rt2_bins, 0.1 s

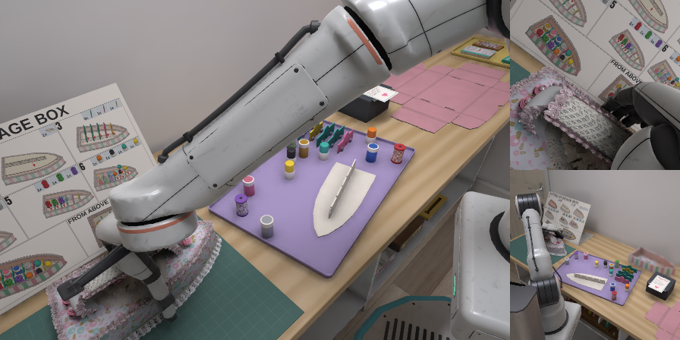R 691 307 35, 0 0 -100, 93 -38 0, 136, tips 21 -30 166, 30 163 168, 6 164 169, -18 165 164, -39 159 138. Base. Camera 327 534 570, 36 -68 -64, -90 -42 -5

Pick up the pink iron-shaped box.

0 128 128 138 128 128 128 0 128 133 130 128 124 130 128 124 130 128 123 131 128 124 131 128 128 128
